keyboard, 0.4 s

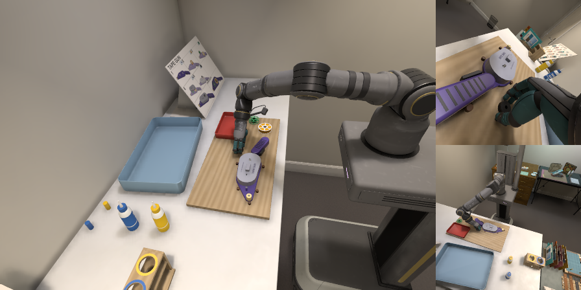R 34 633 706, 0 100 0, -41 0 -91, 29, tips 12 19 105, 18 60 105, 3 62 105. Base. Camera 662, -6 65 76, 100 9 0

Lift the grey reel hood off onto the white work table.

> d1 r40 s11 e19 z3 thumb 0 1 0 middle 0 -2 0
